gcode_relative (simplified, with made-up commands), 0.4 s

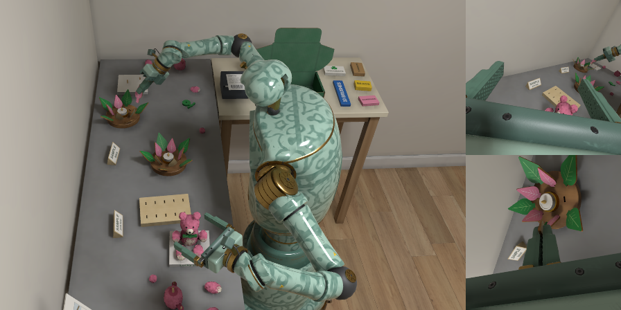R 604 -373 139, 59 19 -78, -48 -70 -53, 2. L 329 424 292, 80 -59 -8, -59 -81 5, 110. Base. Camera 276 1243 1363, -3 -72 -69, -100 -3 7

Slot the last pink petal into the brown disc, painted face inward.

T1 G91 G1 X22.1 Y-17.7 Z-49.1 A1.7 B-0.5 C-3.9 S0.0
